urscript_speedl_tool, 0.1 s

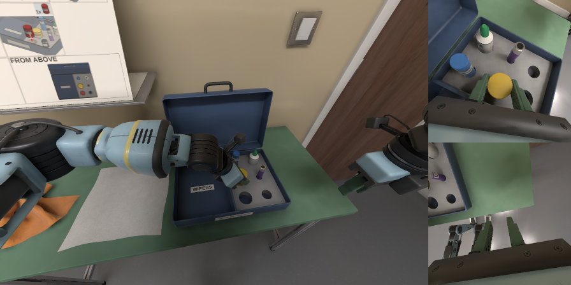R 327 313 167, -2 100 8, 98 1 18, 29. L 90 408 266, 55 80 24, 41 -1 -91, 43. Base. Head 0 44. Camera 460, 0 69 72, 100 0 0

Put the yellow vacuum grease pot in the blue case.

speedl(in_tool([0.000, 0.000, 0.000, 0.00, 0.00, 0.00]), a=5) # right
rq_move(187) # right
speedl(in_tool([-0.015, -0.002, 0.020, 0.00, 0.00, 0.00]), a=5) # left
rq_move(168) # left
set_base([0.000, 0.000, 0.00])
set_head([0.00, 0.00])
